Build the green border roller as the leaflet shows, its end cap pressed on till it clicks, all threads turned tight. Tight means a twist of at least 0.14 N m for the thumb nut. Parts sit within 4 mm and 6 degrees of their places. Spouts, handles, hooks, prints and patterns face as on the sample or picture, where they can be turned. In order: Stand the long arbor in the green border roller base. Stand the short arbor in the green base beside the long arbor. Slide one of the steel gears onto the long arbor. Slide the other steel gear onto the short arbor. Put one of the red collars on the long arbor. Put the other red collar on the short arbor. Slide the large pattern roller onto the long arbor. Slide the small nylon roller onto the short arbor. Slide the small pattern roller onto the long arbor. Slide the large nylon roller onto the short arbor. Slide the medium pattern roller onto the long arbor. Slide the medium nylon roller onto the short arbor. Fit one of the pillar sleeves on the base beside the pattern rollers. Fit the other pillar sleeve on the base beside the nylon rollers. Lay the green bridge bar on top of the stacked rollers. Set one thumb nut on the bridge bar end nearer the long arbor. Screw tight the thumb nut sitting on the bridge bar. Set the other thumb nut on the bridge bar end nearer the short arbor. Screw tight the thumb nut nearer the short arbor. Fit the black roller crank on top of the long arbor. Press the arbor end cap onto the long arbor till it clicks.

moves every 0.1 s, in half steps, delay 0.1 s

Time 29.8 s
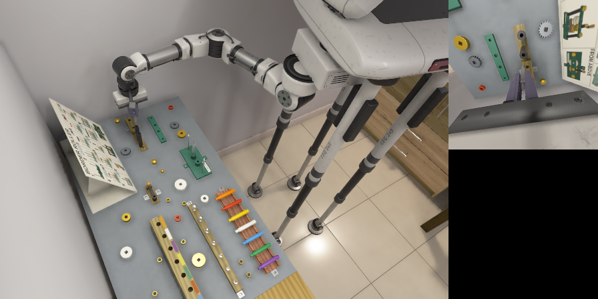C554 R437739452500600500414500449008e511684502

R586470451
R587470450
R587470450
R587470450
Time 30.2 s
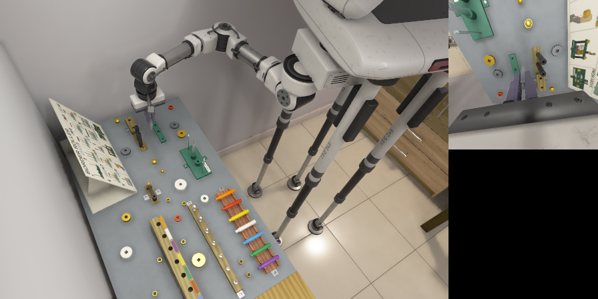C554 R455733442500600500414500449008e516681508

R587472450
R588472451
R588470451
R587470450
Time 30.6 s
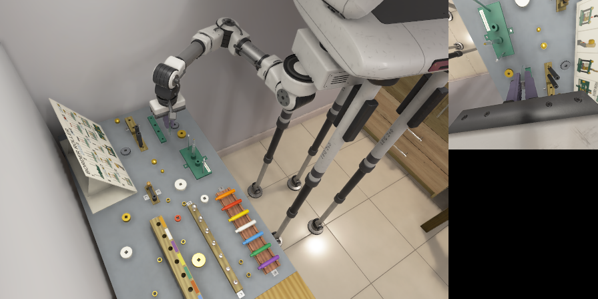C554 R474726431500600500414500449008e519677510

R585470449
R585478449
R579504454
R568536462
